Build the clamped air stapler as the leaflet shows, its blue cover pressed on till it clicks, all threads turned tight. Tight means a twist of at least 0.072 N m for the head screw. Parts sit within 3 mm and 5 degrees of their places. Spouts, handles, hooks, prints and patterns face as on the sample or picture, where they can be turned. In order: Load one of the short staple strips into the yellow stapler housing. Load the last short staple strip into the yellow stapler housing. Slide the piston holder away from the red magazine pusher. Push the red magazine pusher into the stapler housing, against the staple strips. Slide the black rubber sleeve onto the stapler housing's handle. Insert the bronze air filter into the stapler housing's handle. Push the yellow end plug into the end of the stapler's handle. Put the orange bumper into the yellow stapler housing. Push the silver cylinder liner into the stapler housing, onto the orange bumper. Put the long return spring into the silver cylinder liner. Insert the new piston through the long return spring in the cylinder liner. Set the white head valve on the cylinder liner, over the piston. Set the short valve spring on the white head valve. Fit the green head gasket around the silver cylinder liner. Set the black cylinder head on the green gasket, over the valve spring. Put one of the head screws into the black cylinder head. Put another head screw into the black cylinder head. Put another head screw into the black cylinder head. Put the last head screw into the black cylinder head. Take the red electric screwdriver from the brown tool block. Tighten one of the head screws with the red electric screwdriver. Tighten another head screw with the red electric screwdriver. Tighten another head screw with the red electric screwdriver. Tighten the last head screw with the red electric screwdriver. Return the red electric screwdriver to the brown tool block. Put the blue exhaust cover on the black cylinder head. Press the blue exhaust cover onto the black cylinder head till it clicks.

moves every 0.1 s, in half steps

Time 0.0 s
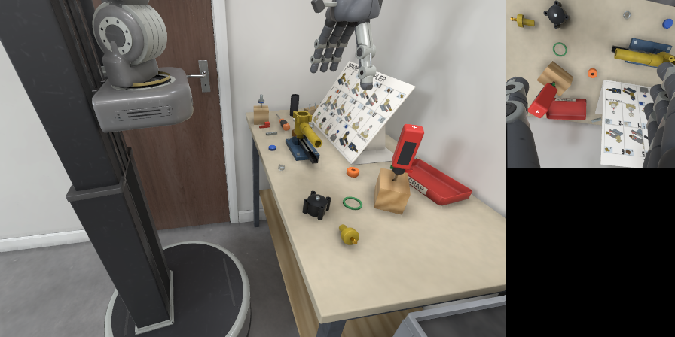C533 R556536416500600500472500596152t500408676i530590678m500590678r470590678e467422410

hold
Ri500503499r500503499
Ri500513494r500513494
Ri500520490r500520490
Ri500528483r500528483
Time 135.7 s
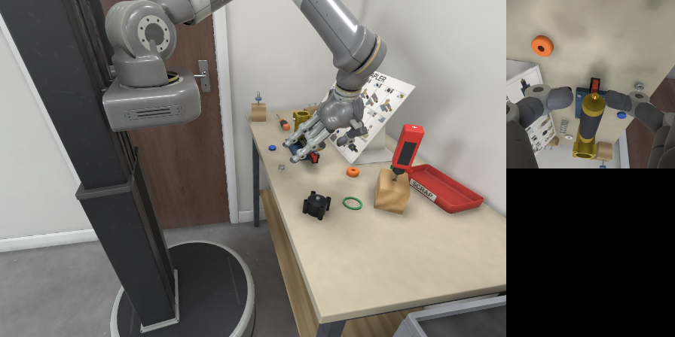C533 R556589419501595532403508479036t500468657i530622660m500526658r470623658e508476471

R558522520474476495500t500497501i500503497
R563528522475476497500i500503497
R568530525475478497500
R563530524478480498500i500504496e495564530
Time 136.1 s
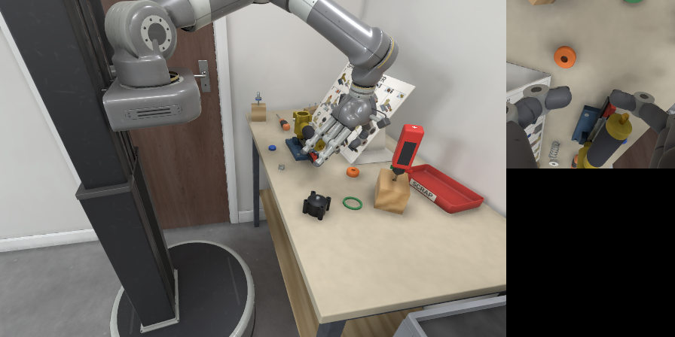C533 R571595424499599511409504458044t500466658i530622659m500533660r470625657e506487479

R554526522482482498500
R541520516487486499500
R528514510491492499500
R513508506496496500500i500503497
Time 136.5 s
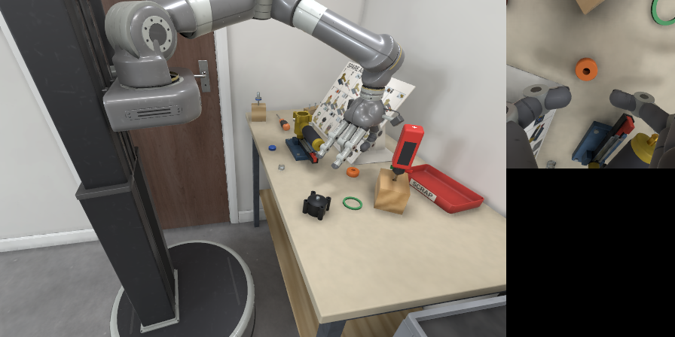C533 R581599427498600500414498449044t500465658i530622659m500533660r470625657e507496482

hold
Ri500504496
hold
R500502500
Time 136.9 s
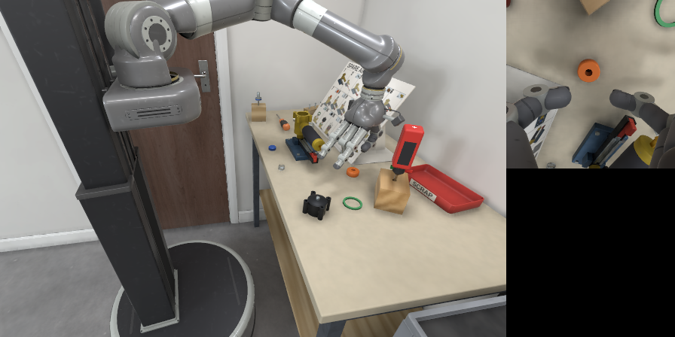C533 R581600427498600499415498448044t500465658i530622660m500533660r470625657e507497482

R500518500
R499534498
R499548498
R501550497499500498500
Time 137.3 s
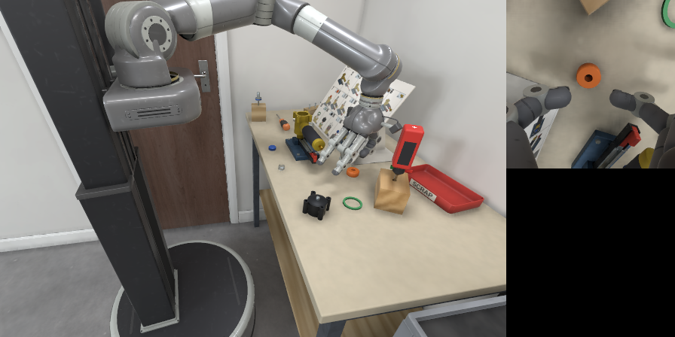C533 R581606427498600499415498448044t500465658i530622660m500533660r470625657e508501481

R500542500
R500530500
R500524500
R499522498
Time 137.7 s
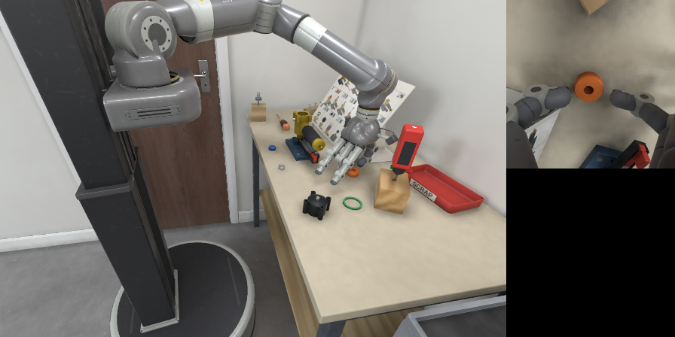C533 R581614427499600499415498448044t500465658i530622660m500533660r470625657e509506481

hold
R500504500
Re497504503
hold
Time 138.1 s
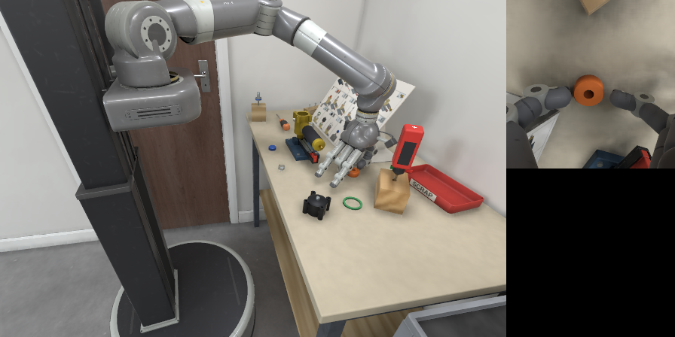C533 R581616427499600499414498448044t500465658i530622660m500533660r470625657e509507481

hold
Rt500506500i500503497m500496500
hold
Rt500506500m500495500
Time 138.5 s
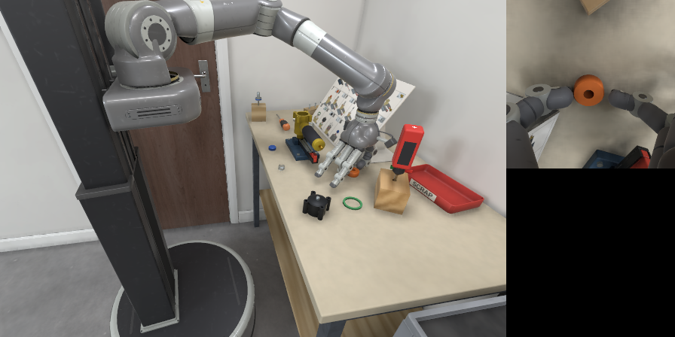C533 R581616427499600499415498448038t500469658i530621660m500530660r470625657e509507481

Rt500504500m500495500
Rt500503500m500496500
Rm500496500
Rt500499500m500499500
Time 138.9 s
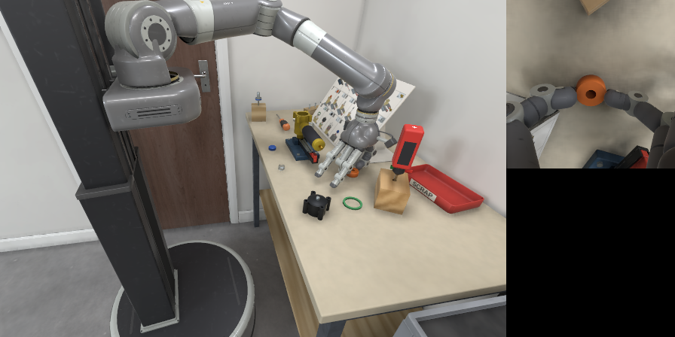C533 R581616427499600499415498448031t500472658i530621661m500526660r470625657e509507481

Rt500499499i500503498m500498499r500498502
Rt500500499i500500499r500494505
Rt500501499i500498502m500497499r500493506
Ri500494505r500492506
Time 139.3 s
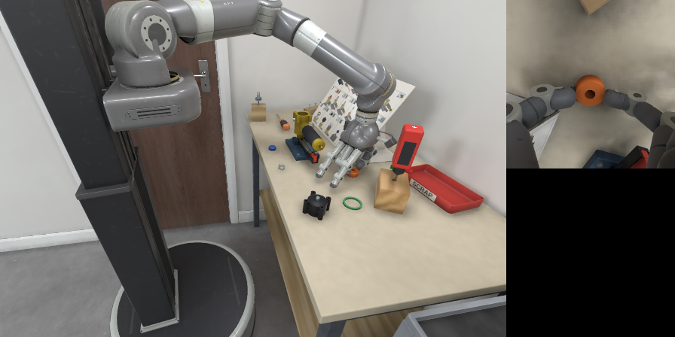C533 R581616427499600499415498448031t500471658i530620661m500525659r470619661e509507481

Ri500492506r500493505
Ri500495503r500493505
R500498500t500504499i500498501m500493498r500496503
R500488500t500512495i500498501m500481491
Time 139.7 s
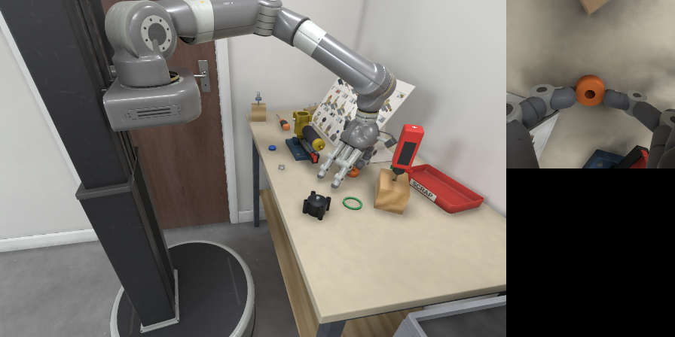C533 R581615427499600499415498448030t500471658i530614665m500525660r470612667e509507481

R500476500t500522489i500495504m500468480r500496503
R500460500t500527484i500492505m500461472r500492505
R500448500500498500500i500492505r500492505
R494436502501488502500t500529481i500492505m500459471r500492505e490456502
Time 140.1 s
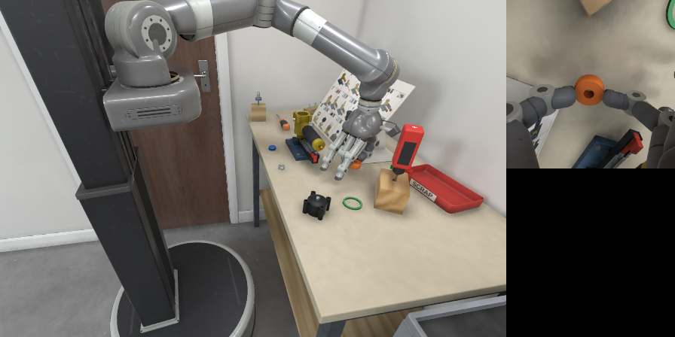C533 R581606427499600499415499447030t500471659i530606671m500524659r470605671e508501482

R487428505501476504500i500492505m500460472r500492504e483446505
R475424519501470504500t500530480i500492504r500493503
R464424534501468504500
R452432552499470503500r500496502
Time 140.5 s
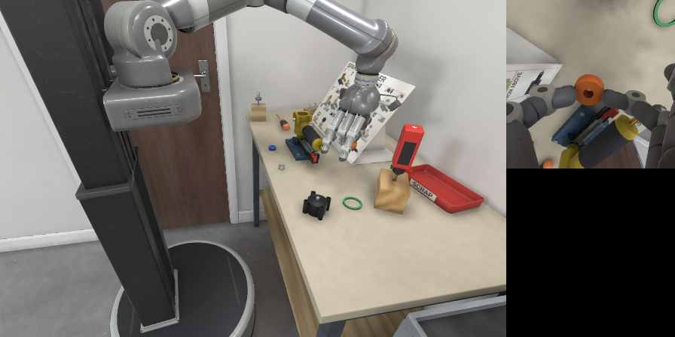C533 R575589432498600499430498429029t500471660i530597675m500523659r470597675e501487484

R447442566499474503500i500497501
R444452576501478502500
R444460581502482499500e418464537
R443466585502486499500
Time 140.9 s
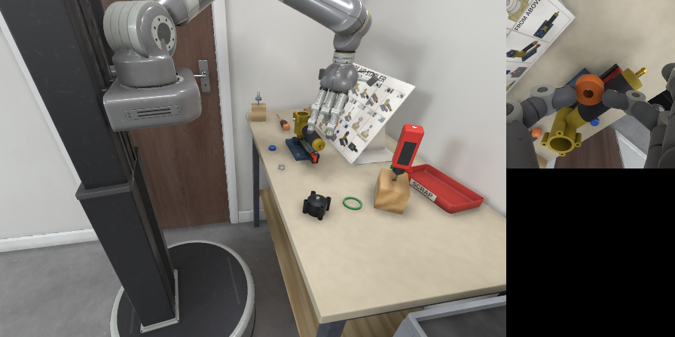C533 R564580447498600499441498420029t500471660i530595676m500523659r470595676e484476492

R442470588500486500500
R442476588500486500500
R443482585500486500500
R449492578502486499500
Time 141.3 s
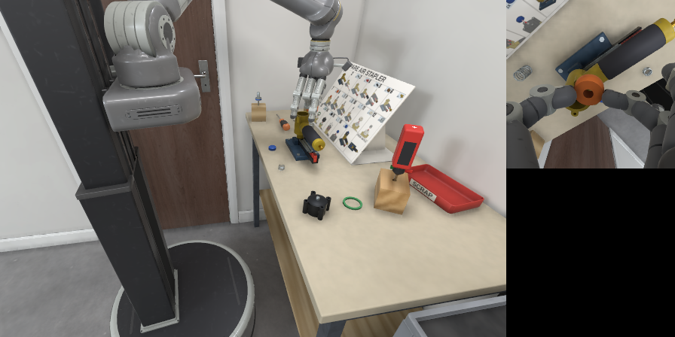C533 R550574468500600499451499413029t500471660i530595676m500523659r470595676e464471498

R459504566502488499500
R477520539502492499500
R491528514t500530478m500461473e492520512
R499520503
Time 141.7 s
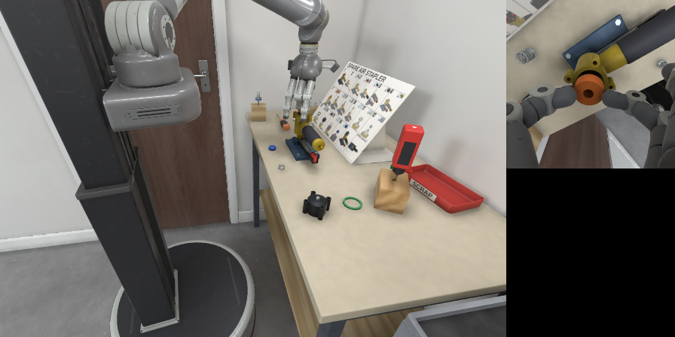C533 R545578476501600500455500411029t500471660i530595676m500523659r470595676e456473501

hold
hold
hold
R499502498
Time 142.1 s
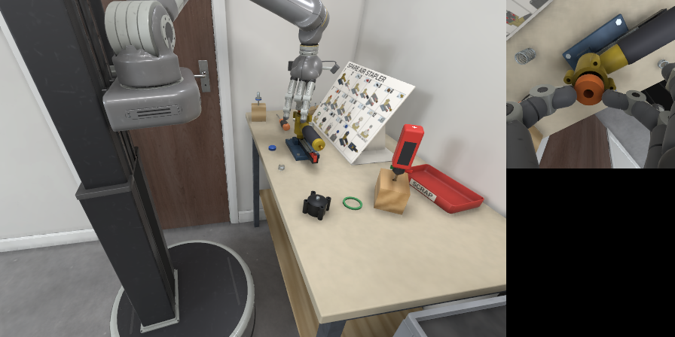C533 R545579476500600500455500411029t500471660i530595676m500524659r470595676e457473501

R499506496
R499510498
R500512500
R500512500
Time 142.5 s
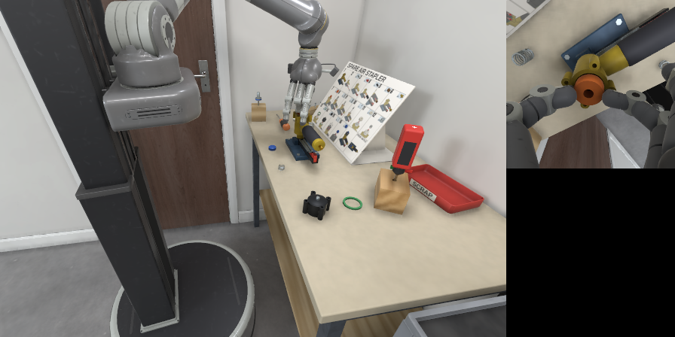C533 R545581475500600500455500411029t500471660i530595676m500524659r470595676e457474501

R500510500
R500514500
R500516500
R499518498
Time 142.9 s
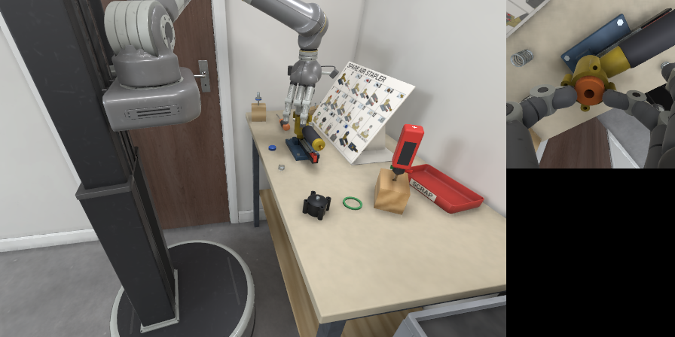C533 R545583475501600501455501411029t500472659i530595676m500524660r470595676e458475502

R499518498
hold
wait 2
R499504498
R500500500t500523486m500467481
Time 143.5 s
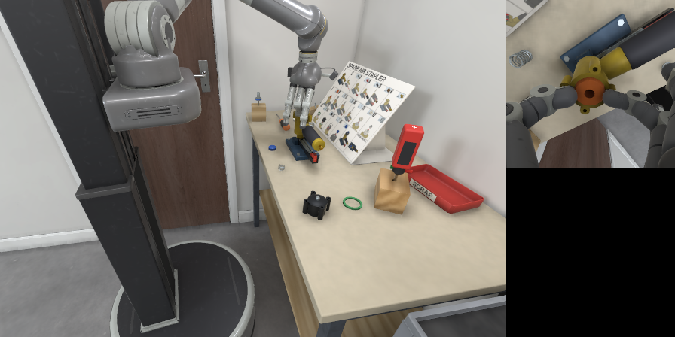C533 R545584475501600501455501411029t500472659i530595676m500524660r470595676e458476502

Rt500509496m500487495
Rt500499500m500501500
R500500500t500498500m500502500
Rt500496500m500504500
Rt500494500i500504498m500506500r500504498
